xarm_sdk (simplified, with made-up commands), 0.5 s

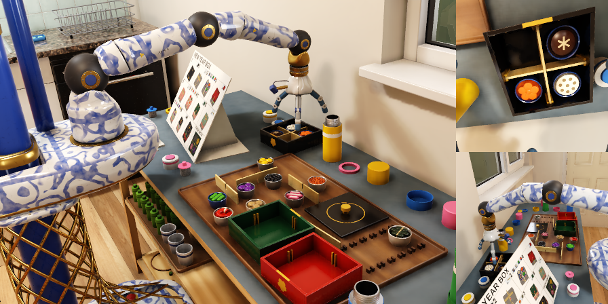R 702 -28 99, -1 2 -100, 61 79 1, 142, tips 0 -97 137, 83 48 137, -84 49 137. Base. Camera -173 -1294 725, 39 81 -43, 88 -46 -8
arm.set_servo_cartesian([701.6, -28.2, 98.5, 179.5, -1.2, 142.6])
arm.set_gripper_position(850)
arm.move_thumb(0.0, -97.2, 137.3)
arm.move_index(83.5, 48.4, 137.3)
arm.move_middle(-84.0, 48.6, 137.1)
base.move(0.0, 0.0, 0.0)

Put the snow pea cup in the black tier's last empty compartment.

arm.set_servo_cartesian([691.7, -24.2, 98.3, 180.9, -2.5, 160.6])
arm.move_thumb(0.0, -102.7, 132.3)
arm.move_index(89.9, 51.4, 132.8)
arm.move_middle(-89.1, 51.2, 132.9)
